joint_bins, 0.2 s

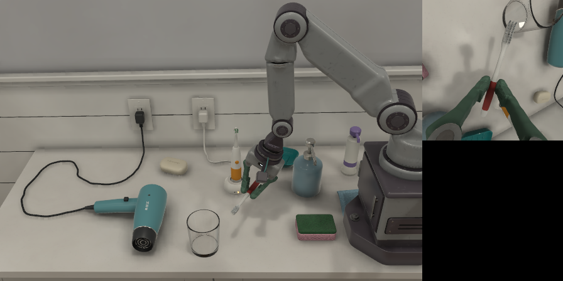R joints 11 46 139 -3 -24 -71, 354 -62 90, 33 -4 -94, 84 -44 31, 12. Camera 399 841 859, 5 -83 -56, -100 -3 -4

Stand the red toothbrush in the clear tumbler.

123 122 127 121 116 161 19
